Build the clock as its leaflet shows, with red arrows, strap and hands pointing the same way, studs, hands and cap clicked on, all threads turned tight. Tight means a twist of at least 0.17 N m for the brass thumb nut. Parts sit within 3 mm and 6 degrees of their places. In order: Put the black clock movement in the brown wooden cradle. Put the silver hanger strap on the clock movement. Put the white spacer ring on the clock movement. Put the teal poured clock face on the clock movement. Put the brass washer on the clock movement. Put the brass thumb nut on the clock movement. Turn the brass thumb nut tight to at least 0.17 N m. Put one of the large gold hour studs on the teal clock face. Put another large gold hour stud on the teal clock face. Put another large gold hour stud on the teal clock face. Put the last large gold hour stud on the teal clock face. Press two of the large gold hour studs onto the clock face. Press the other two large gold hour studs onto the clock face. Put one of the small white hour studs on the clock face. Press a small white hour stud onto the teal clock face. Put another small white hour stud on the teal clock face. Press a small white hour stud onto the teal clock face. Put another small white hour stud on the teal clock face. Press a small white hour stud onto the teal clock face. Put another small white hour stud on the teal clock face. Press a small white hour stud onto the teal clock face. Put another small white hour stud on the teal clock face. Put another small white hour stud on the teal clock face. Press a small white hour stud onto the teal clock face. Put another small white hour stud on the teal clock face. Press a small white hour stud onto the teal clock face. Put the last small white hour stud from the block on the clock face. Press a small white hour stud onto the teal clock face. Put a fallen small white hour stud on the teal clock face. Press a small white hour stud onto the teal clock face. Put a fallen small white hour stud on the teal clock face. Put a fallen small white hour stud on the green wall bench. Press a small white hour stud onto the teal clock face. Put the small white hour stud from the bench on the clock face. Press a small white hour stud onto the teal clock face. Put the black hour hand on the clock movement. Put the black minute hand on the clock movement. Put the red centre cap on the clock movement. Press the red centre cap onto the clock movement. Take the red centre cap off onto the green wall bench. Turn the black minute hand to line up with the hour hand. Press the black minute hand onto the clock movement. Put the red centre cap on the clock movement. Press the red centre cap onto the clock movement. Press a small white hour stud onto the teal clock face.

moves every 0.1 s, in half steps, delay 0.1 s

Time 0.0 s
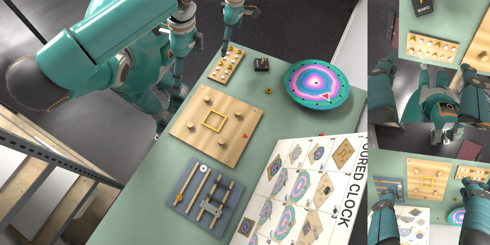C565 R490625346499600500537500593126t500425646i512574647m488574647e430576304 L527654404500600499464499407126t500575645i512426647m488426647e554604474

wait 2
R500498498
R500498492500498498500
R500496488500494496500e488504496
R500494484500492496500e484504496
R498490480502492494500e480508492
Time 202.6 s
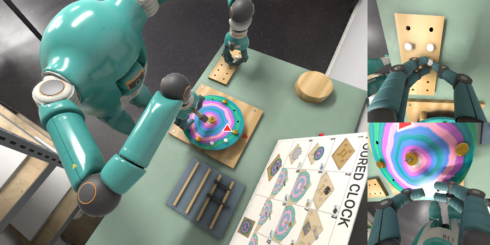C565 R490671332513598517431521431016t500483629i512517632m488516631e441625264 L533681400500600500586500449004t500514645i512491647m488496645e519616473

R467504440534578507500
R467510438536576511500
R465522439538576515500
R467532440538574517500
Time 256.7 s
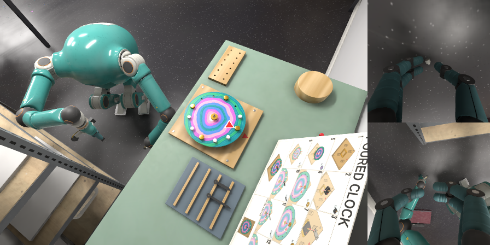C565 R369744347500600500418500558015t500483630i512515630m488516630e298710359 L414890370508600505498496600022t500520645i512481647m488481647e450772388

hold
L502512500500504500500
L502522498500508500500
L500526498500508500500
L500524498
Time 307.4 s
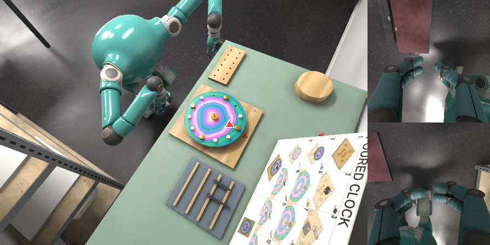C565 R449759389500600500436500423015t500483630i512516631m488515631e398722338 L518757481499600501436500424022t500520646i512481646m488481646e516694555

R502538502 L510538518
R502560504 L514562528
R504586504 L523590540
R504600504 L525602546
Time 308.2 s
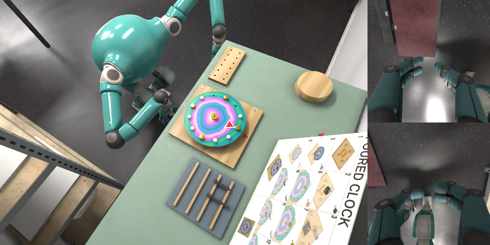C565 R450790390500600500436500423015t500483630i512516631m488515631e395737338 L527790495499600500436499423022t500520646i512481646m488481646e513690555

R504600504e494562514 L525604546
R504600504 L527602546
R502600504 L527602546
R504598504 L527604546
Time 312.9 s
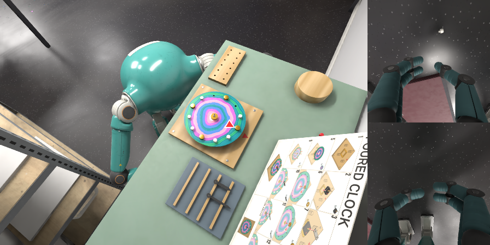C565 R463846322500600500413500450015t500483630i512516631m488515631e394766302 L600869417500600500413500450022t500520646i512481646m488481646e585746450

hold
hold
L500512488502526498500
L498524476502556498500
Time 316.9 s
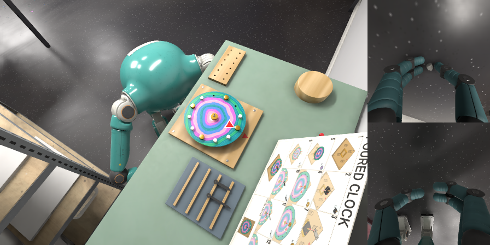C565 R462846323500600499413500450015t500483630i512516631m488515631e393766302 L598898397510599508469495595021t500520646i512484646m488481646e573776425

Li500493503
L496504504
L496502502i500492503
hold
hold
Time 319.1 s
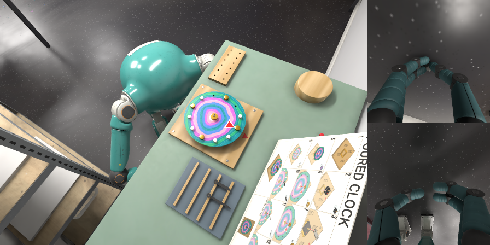C565 R462846323500600499413500450015t500483630i512516631m488515631e393766302 L598898396510599509469495595001t500509645i512493647m488488646e573776425

L498502502
Lm500506498
Lt500497499
Lm500507498
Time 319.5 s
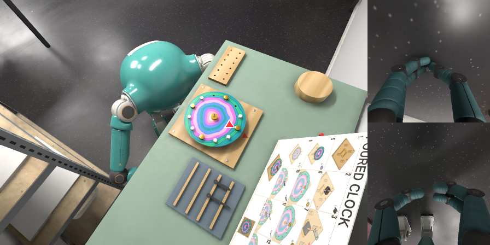C565 R462846323500600499413500450015t500483630i512516631m488515631e393766302 L598898397510599509469495595000t500507645i512494645m488488647e573776425

L498500502
L498494502
L498488502
L500478500m500505498
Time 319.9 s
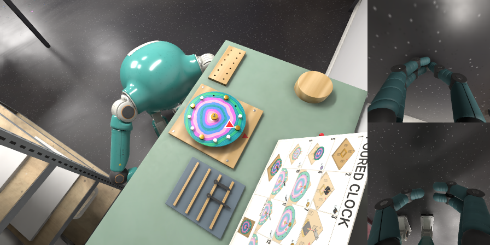C565 R463846323500600499413500450015t500483630i512516631m488515631e393766302 L598897397510599509469494595000t500507645i512494645m488489647e573775426

L500474500t500498499i500499500m500504498
L500476500
L500484500
Lm500504499
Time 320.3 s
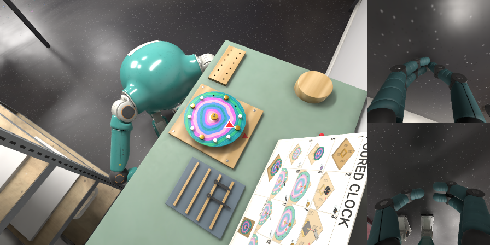C565 R463846323500600499413500450015t500483630i512516631m488515631e393766302 L598892397510599509469495595000t500508645i512494645m488488647e576771428

L500498500
hold
hold
hold
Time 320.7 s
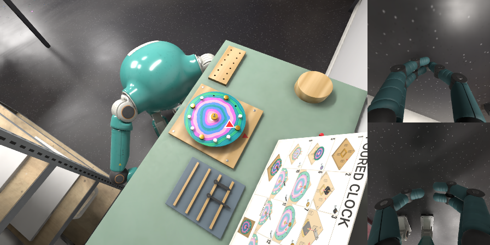C565 R462846323500600499413500450015t500483630i512516631m488515631e393766302 L598891397510599509469495595000t500508645i512494645m488488647e577770428

L500478500
L498452500
L498434500500498500500
L494430498500492502500
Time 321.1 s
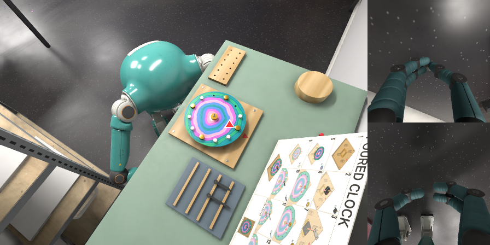C565 R463846323500600499413500450015t500483630i512516631m488515631e393766302 L597886397510599509469495595000t500508645i512494645m488488647e580766430

L480430488496470500500
L460438481492448500500e518452514
L448450477492436500500
L446460473492430500500
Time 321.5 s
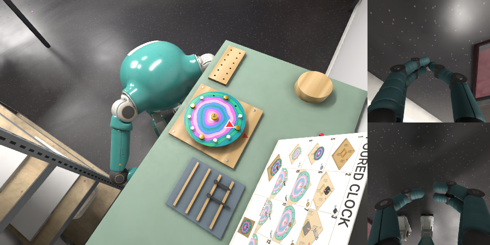C565 R462846323500600499413500450015t500483630i512516631m488515631e393766302 L593872394508599507450498586000t500508645i512494645m488488647e585754435

L446466471492426500500
L446466471492424500500
L446464473494424500500
L444464473494424500500
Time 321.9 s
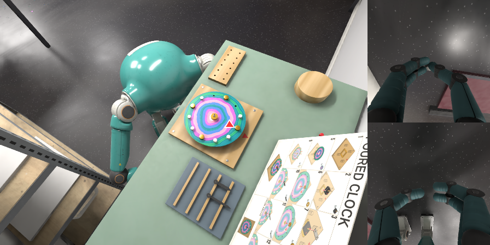C565 R462846323500600499413500450015t500483630i512516631m488515631e393766302 L581863388505600505413502549000t500508645i512494645m488488647e586751437

L444464473494426502500
L444464471494426502500
L446466471496426502500
L446468473496428504500
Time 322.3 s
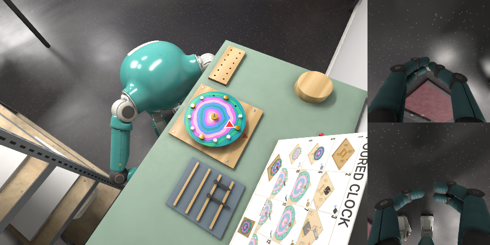C565 R462846323500600499413500450015t500483630i512516631m488515631e393766302 L569855382503600502400503495000t500508645i512494645m488488647e585752437

L458474477496442504500e498508494
L470480484498458502500e500502494
L484488492498478500500
hold
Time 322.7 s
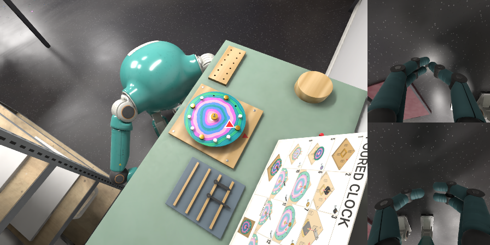C565 R463846323500600500413500450015t500483630i512516631m488515631e393766302 L559849377500600500411500454000t500508645i512494645m488488647e585753436

L500502500
hold
B499500501
B493498505
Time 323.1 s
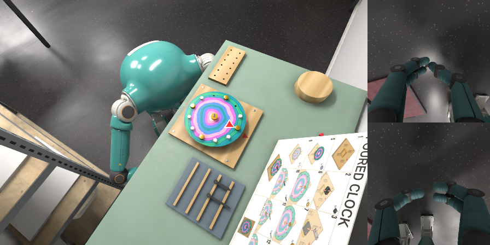C565 R463846323500600499413500450015t500483630i512516631m488515631e393766302 L559849377500600500413500451000t500508645i512494645m488488647e585754436

B482495513
B470492523
L500498502500500500500 B458489532
B449486539
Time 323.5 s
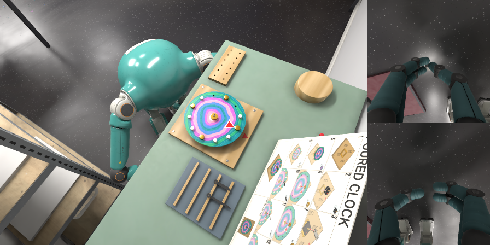C565 R462846329500600500415500447015t500483630i512516631m488515631e393766305 L556849386500600500415500448000t500508645i512494645m488488647e580754447

B444483543
B441482546
B440482547
B442483545
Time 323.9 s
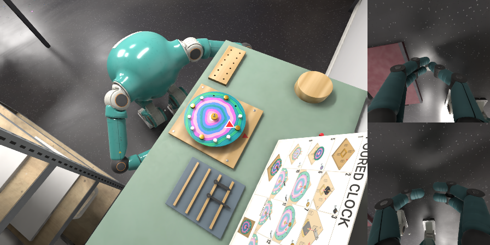C565 R457846350500600500423500436015t500483630i512516631m488515631e392766318 L543849419500600500422500437000t500508645i512494645m488488647e559753482

B447485541
B455487535
B465490527
B476493518
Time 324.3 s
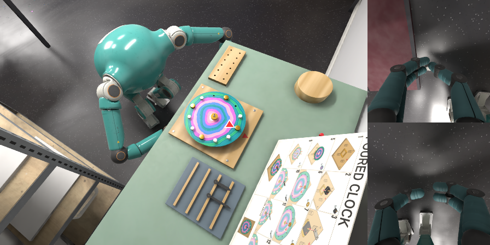C565 R450846369500600499431500427015t500483630i512516631m488515631e390766330 L527849449500600500430500428000t500508645i512494645m488488647e535753514

B489497509
hold
hold
hold
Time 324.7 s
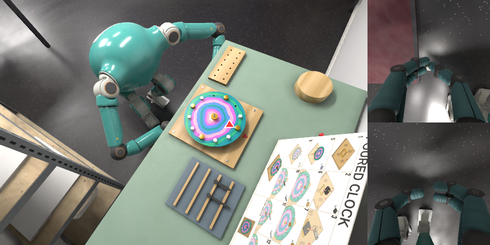C565 R448846375500600499434500425015t500483630i512516631m488515631e389766333 L522849457500600500433500426000t500508645i512494645m488488647e527753522

hold
hold
R498476500 L500474502
R498446500 L498442504
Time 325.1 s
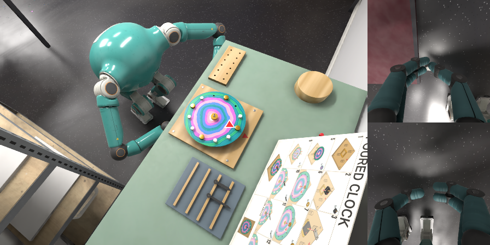C565 R448845375500600500434500425015t500483630i512516631m488515631e389766333 L522849457500600500433500426000t500508645i512494645m488488647e528753521

R496414498 L498410504
R494396498 L498392506
R494386498 L498380508
R494384498 L498378506i500501500m500505497
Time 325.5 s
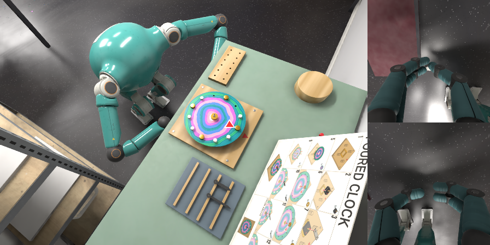C565 R447826374501600499434500425015t500483630i512516631m488515631e388758329 L521828458501600500433500426000t500508645i512494645m488488647e529741525

R494384498e506436478 L498380506502498502500t500497499m500506497
R494384500e508434480 L500380506t500496499
R494382500e508436484 L500378506t500496498i500502500m500503499
R492384498e508438488 L498380506t500496498m500502500
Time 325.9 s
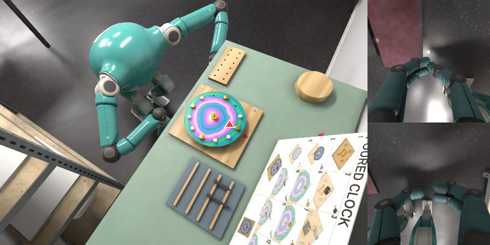C565 R446800374501600499434500425015t500483630i512516631m488515631e389745324 L521801459500600500433500426000t500505644i512494645m488493645e529722529

R494384498e508438490 L498380506
R494384498e510438494 L498380506500498500500i500502499
R494384498e510438496 L500380506t500497499
R494386498e512438500 L500382506
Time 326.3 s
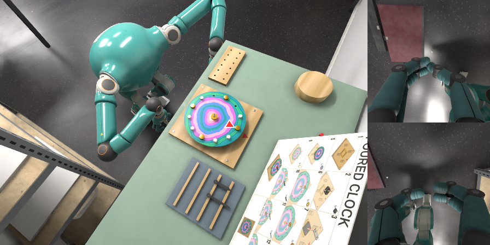C565 R444775373501600499434500425015t500483630i512516631m488515631e390731322 L520775461501600500434500425000t500504644i512495645m488494645e523704534

R496392498502500502500e504430500 L500386506t500499500i500501500m500499500
R496404498e502430504 L498398506t500500501i500500501
R496428500e500446504 L500424504t500499500m500499501
R498456500e498462504 L500452502i500501500m500500501
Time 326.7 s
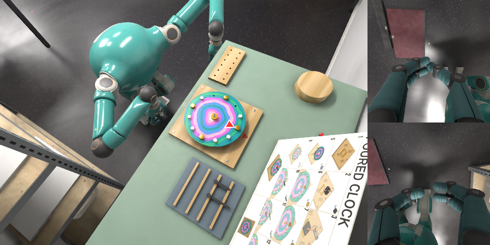C565 R443752373500600500434500425015t500483630i512516631m488515631e391716322 L519751462501600499433500425000t500505645i512494646m488493645e518697537

R500480498 L500478500t500496498i500504498m500503499
R500494500 Lt500495498m500504499
hold
Lt500499500i500501500m500500501
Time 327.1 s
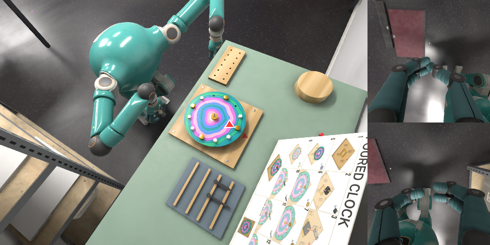C565 R443748373500600500434500425015t500483630i512516631m488515631e391711323 L519747462500600500433500425000t500503644i512495646m488494645e518697537

L500500500
Lm500501500
Li500502499
R502502498 Lt500498499
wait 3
R500498500 L500498500
R500494500 L500494500
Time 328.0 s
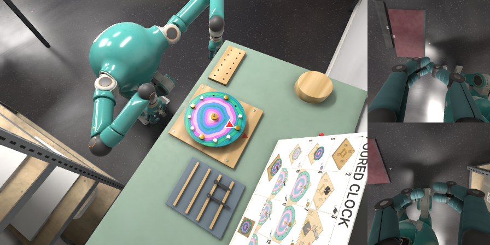C565 R443748373500600500434500425015t500483630i512516631m488515631e391712323 L519747462500600500433500425000t500504645i512495646m488494646e518697537

R500486500e506500502 L500488500e502494498
R500478500e508498502 L500480500e502486498
R498472502e504488504 L500472500e502480498
R498466502e502478506 L500464500e502476498
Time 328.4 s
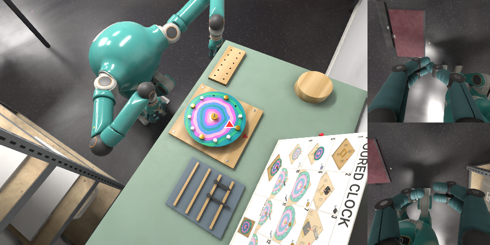C565 R443745373500600500434500425015t500483630i512516631m488515631e392711323 L519744462500600500433500425000t500504645i512495646m488494646e518696537

R500458500e500472508 L500456500e504474498
R500450500e500466508 L498452502e506474498
R500444500498502498500e498458510 L498444500e508478496
R500446502e498458510 L500446500500500498500e510482492
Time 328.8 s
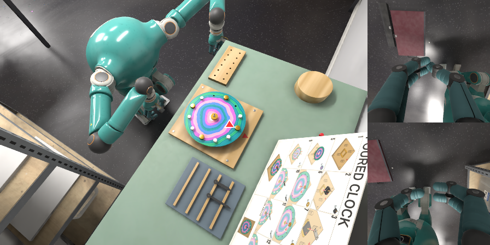C565 R443736373500600500434500425015t500483630i512516631m488515631e392705325 L519734463500600500433500425000t500504645i512495646m488494646e519690536

R500456500500500500500e496462508 L500458500e508482494
R500466500e494468508 L500466500e506482496
R500464500e492464508 L500462500e504478496
R500462500e492462508 L500462500e504478496
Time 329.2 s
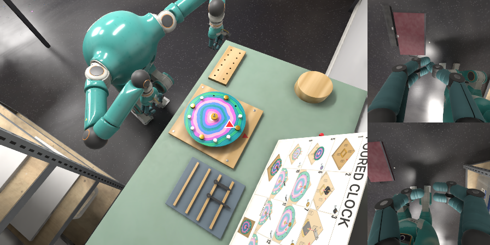C565 R443726373500600500433500425015t500483630i512516631m488515631e391697326 L519724463501600499433500425000t500504645i512495646m488494646e521686535

R500464500e494464508 L500462500e504480496
R500464500e494464508 L500466500e502478496
R500464500e492466508 L500466500e502476498
R500462500e492462508 L500462498e500472496
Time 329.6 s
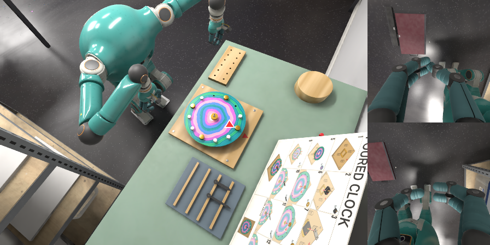C565 R443718373501600500434500425015t500483630i512516631m488515631e390689328 L519716463501600500434500425000t500504645i512495646m488494646e521681534

R500464500e492462508 L500464500e500474498
R500466500e492464508 L500466500e500474498
R500460500e492458508 L500460500e498468498
R500462500e494462508 L500462500e498468498
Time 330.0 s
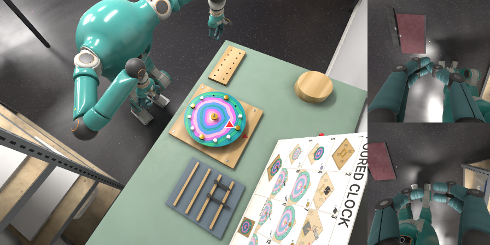C565 R443710373500600500434500425015t500483630i512516631m488515631e388681330 L519708463501600500434500425000t500504645i512495646m488494646e522676533

R500464498e494464508 L500464500e498470498
R502462498e494462508 L500464498e498468498
R500458500e494458508 L500458498e498466498
R500456500e494456508 L500456500e498464498
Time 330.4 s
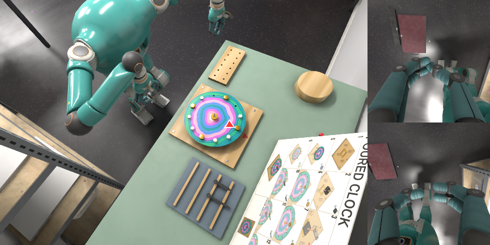C565 R443701373500600500434500425015t500483630i512516631m488515631e387672332 L519700463501600500434500425000t500504645i512495646m488494646e521668533

R500454500e494454508 L500454500e498462498
R500456500e494456506 L500456500e498462498
R500460500e496460506 L502458500e498464498
R500464500e496462506 L502462498e498466498
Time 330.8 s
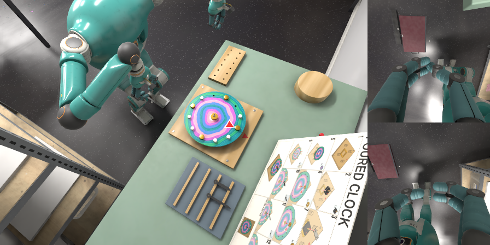C565 R443692373501600500434500425015t500483630i512516631m488515631e386662333 L519690463500600500434500425000t500504645i512495646m488494646e521660532

R502456498e496458506 L500458498e498464496
R500454498e496456506 L500456500e498462498
R500454500e498456506 L500454500e498462498
R500458500e498458506 L500458500e498462498
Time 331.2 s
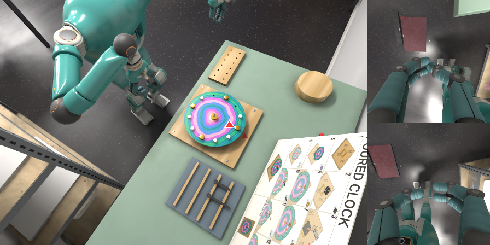C565 R443682373500600500434500425015t500483630i512516631m488515631e385653335 L519681463501600499434500425000t500504645i512495646m488494646e520652531

R500458500e498458506 L500458500e498462498
R500456500e498456506 L500456500e498460498
R500454500e498456506 L500454500e498460498
R500456500e496456506 L500456500e498460498
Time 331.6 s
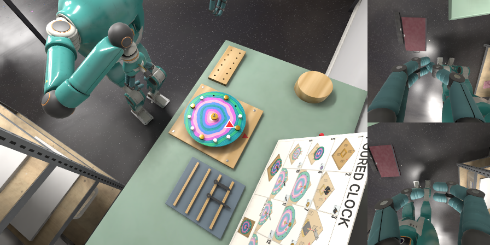C565 R443673373500600500434500425015t500483630i512516631m488515631e384644336 L519671463501600500434500425000t500504645i512495646m488494646e520644531

R500456500e496454506 L500454500e496458498
R500458500e496456506 L500458500e496458500
R500462500e496460506 L500464500e496462500
R500470500e494464506 L500470500e496464502
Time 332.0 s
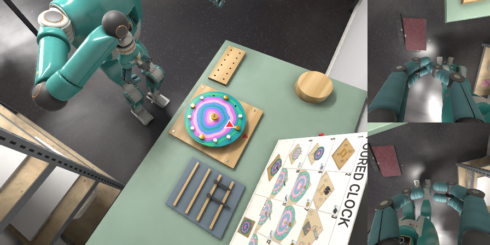C565 R443663373500600500434500425015t500483630i512516631m488515631e384634337 L519662463500600500434500425000t500504645i512495646m488494646e519635530

R500478500e494470506 L500476500e496470502
R500486500e496482504 L500486498e498482500
L500494498
L502498500
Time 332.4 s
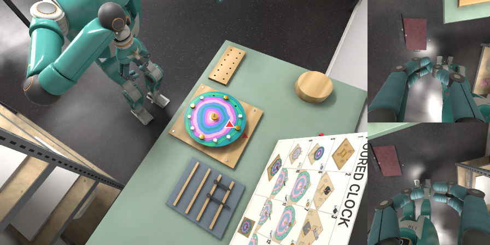C565 R443658373500600500434500425015t500483630i512516631m488515631e382628338 L519657462500600500434500425000t500504645i512495646m488494646e518629531

R500498498500500500500 L500498500500500500500
L500496500
hold
hold
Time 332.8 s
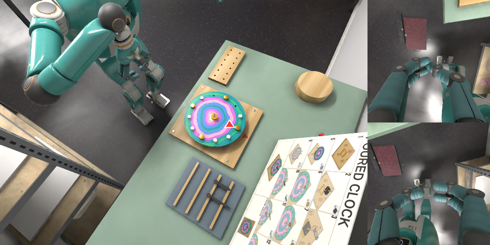C565 R443659373500600500434500425015t500483630i512516631m488515631e382629338 L519657462500600500434500425000t500504645i512495646m488494646e518629531

B503500499
B510501498
B521502496
R506500498 B533503494
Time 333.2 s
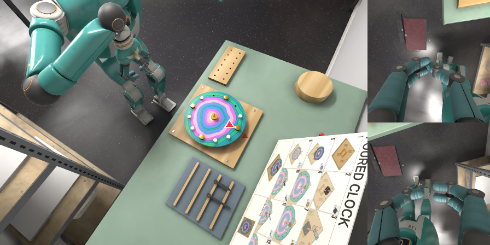C565 R443658372500600500433500425015t500483630i512516631m488515631e383628337 L520656461500600500433500425000t500504645i512495646m488494646e520629529

B544504492
B552505491
B558505489
B563506488
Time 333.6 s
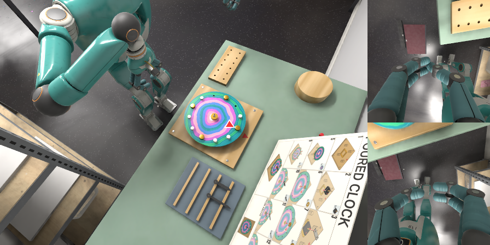C565 R456658360500600500432500427015t500483630i512516631m488515631e395628327 L535657448500600500432500427000t500504645i512495646m488494646e535629516

B565506488
B565506488
L500500500 B563505488
B558505489
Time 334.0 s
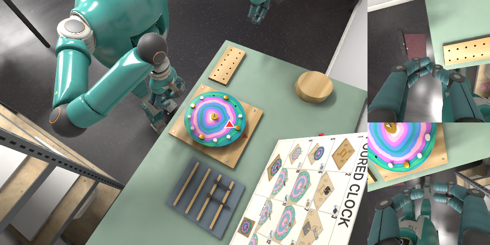C565 R474658340500600500429500429015t500483630i512516631m488515631e412628310 L556657425500600500429500429000t500504645i512495646m488494646e559629493

B552504490
B544504492
B534503494
B522502496
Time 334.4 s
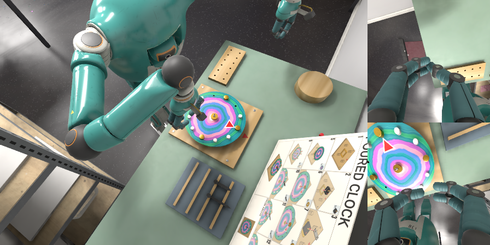C565 R489658324500600500427500432015t500483630i512516631m488515631e425628295 L573657406500600500427500432000t500504645i512495646m488494646e578629474

B510501498
hold
hold
hold
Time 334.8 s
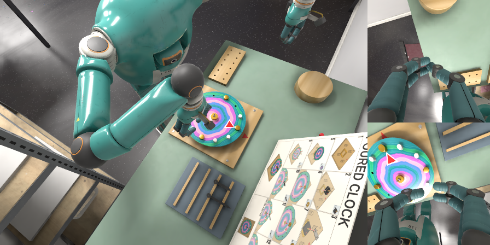C565 R492658319500600500426500432015t500483630i512516631m488515631e429628291 L577657401500600500427500432000t500504645i512495646m488494646e583629469

hold
hold
hold
hold
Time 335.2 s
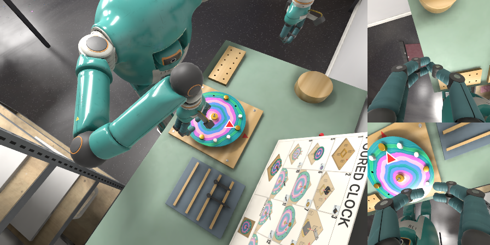C565 R492658320500600500426500432015t500483630i512516631m488515631e429628291 L577657401500600500427500432000t500504645i512495646m488494646e583629469

B496500501
B487501503
B475502507
B463503510
B453503512
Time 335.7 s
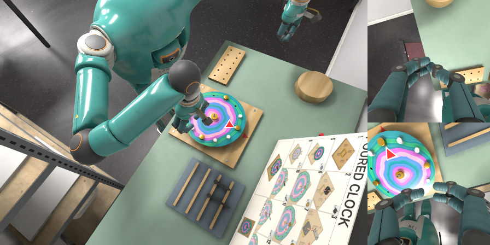C565 R490659323500600500427500432015t500483630i512516631m488515631e427628295 L575657406500600500427500431000t500504645i512495646m488494646e579629474

B446504514
B439504516
B436504516
B435505516
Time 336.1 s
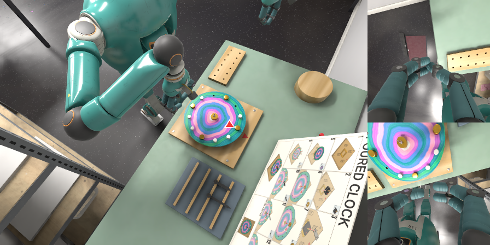C565 R480658344500600500430500429015t500483630i512516631m488515631e418628312 L561657430500600500430500428000t500504645i512495646m488494646e563629498

B437505517
B441504516
B446503514
B453503512
